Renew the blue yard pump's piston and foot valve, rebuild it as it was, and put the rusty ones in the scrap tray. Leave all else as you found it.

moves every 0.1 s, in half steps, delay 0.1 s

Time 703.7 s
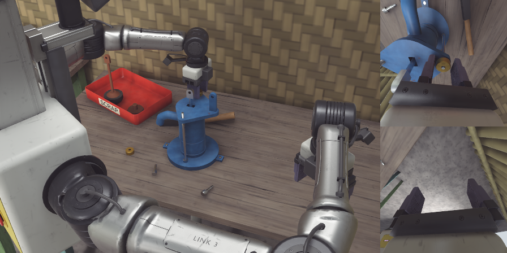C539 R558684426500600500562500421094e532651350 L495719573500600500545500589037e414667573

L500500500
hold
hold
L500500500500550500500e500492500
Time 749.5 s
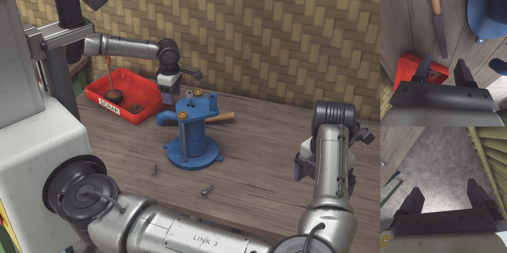C539 R558684426500600500562500421094e532650350 L471744598500600499469499405052e395673578

L499572501501456499500e516534491
L500550500500476500500
L501532499500492500500
L501514499
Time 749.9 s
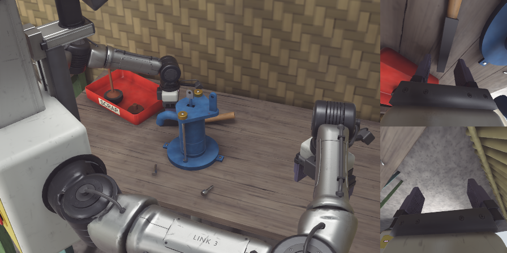C539 R558684426500600500562500421094e532650350 L471758598500600500497500400052e399681576

L500504500
hold
hold
L500506500500500500487
L501516501
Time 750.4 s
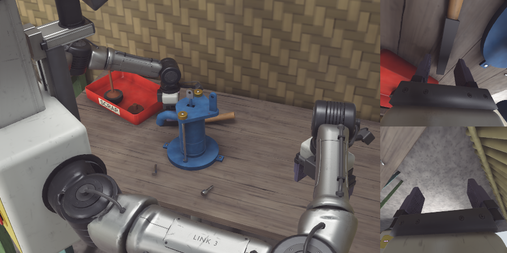C539 R558684426500600500562500421094e532650350 L471760598500600500496500400052e399682575

L500530500
L500538500
L500534500
L500522500
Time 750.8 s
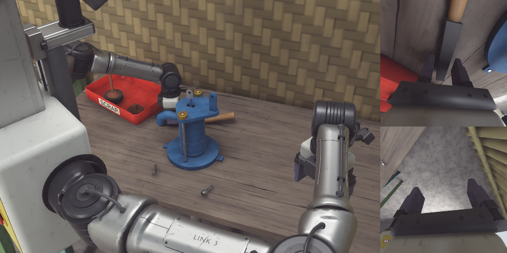C539 R558684426500600500562500421094e532650350 L471765599500600500497500400039e401685574

L500510500
hold
hold
L500500500500500500473
hold
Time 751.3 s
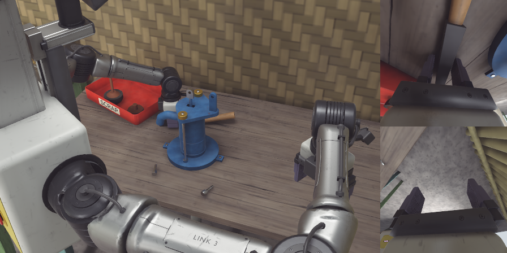C539 R558684426500600500562500421094e532650350 L471768598500600500496500400039e402687573

hold
hold
hold
hold
hold
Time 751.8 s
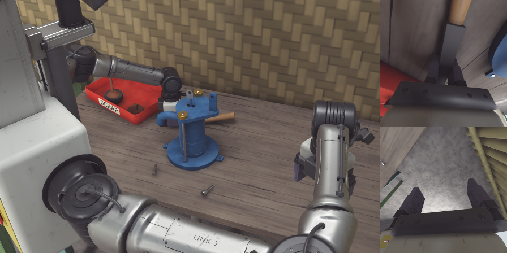C539 R558684426500600500562500421094e532650350 L471768598500600500496500400022e402687573

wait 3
L500488500
L500472500
L501444501
L503416500e483450519
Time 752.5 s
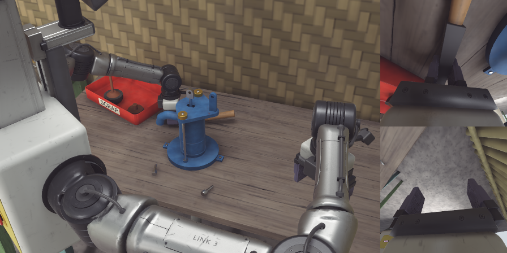C539 R558684426500600500562500421094e532650350 L471765598500600500496500400022e401686574

L504392498
L507380495500502500500
L510376485500504500500
L514376478500504500500
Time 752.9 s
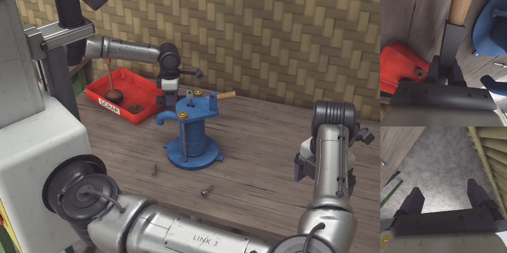C539 R558684426500600500562500421094e532650350 L472741597500600500495500400022e396674578

L519380469499506499500e495444506
L526382459499510499500e506444502
L535392446500512500500e523450499
L544406429500516500500e531456493
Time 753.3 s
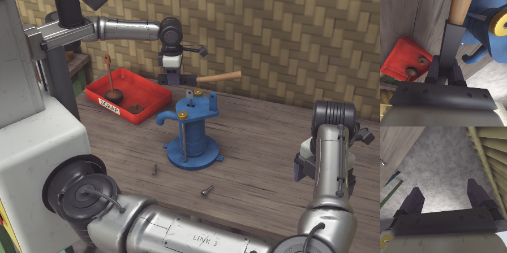C539 R558684426500600500562500421094e532650350 L477716590500600500490500401022e395662579

L553424413499520499500
L557442406499522499500
L559454403500522500500
L558464404500520500500
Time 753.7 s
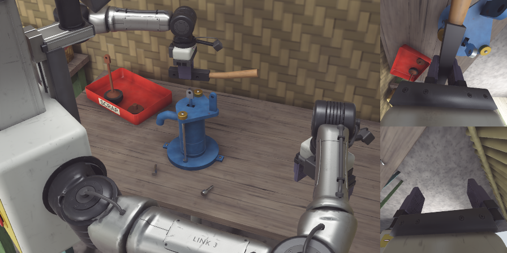C539 R558684426500600500562500421094e532651350 L488701570500600500475500403022e405655577

L548476419499518499500e554488478
L535492440499514499500e540488482
L519510469
L505520491
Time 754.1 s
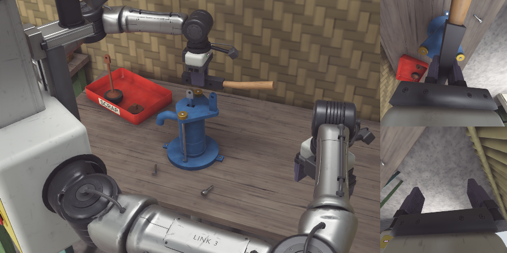C539 R558684426500600500562500421094e532650350 L498698554500600500463500407022e417652572

L499512501
L500504503
L501498501
hold
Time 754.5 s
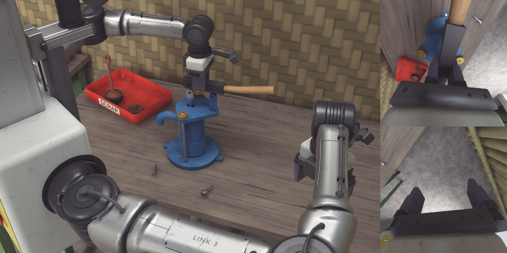C539 R558684426500600500562500421094e532650350 L498701554500600500463500407022e418654571

L500498500
L500504500
L501510501500502500500
L501514501
L500512500
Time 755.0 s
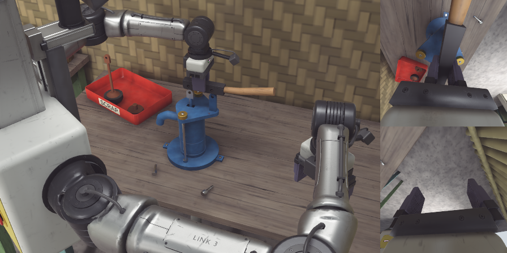C539 R558684426500600500562500421094e532650350 L498702554500600500463500407022e418654571

L500506500
hold
hold
hold
hold
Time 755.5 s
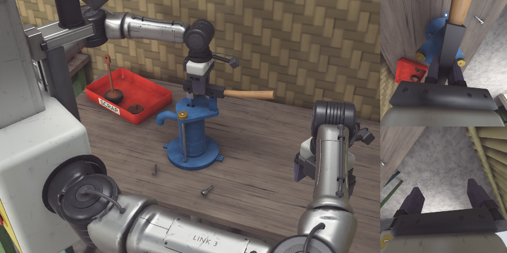C539 R558684426500600500562500421094e532650350 L498704554500600500463500407022e418656571

L500506500
L501516501
L500520500
L500518500
hold
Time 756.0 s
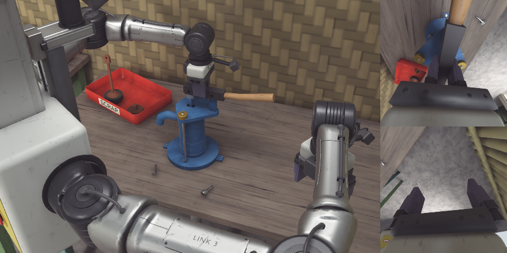C539 R558684426500600500562500421094e532650350 L498707554500600500463500407022e418657572

L501500501
hold
hold
L500502500500500500516
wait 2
